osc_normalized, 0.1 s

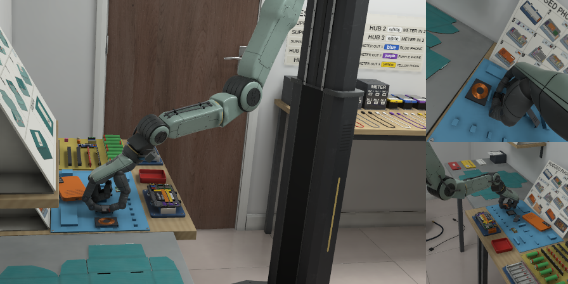R 710 82 15, 4 12 -99, 92 -38 -1, 8, tips 22 37 129, 24 74 131, 8 53 76, -13 51 68. Camera 1319 1511 705, -53 -80 -29, -85 53 9

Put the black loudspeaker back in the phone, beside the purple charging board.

[-0.080, 0.016, 0.045, 0.000, 0.000, 0.000, 1.00, 0.000, 0.000, 0.000, 0.000, 0.000, 0.000, 0.000, 0.000, 0.000, 0.000, 0.000, 0.000]
